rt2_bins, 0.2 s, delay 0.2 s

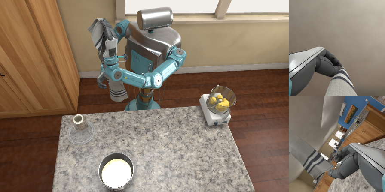R 425 -45 246, 17 96 21, 99 -17 0, 40, tips 15 20 125, 21 74 125, 4 74 125. L 496 61 799, -29 -77 57, -20 -53 -82, 0, tips 17 -44 122, 22 -55 126, 8 -51 125. Camera 975 607 1289, -49 -31 -81, -61 79 7

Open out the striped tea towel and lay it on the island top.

0 133 134 131 128 128 135 153 128 129 128 128 127 128 128 127 128 128 128 128 128 128 128 255 128 128 128 128 128 128 128 128 128
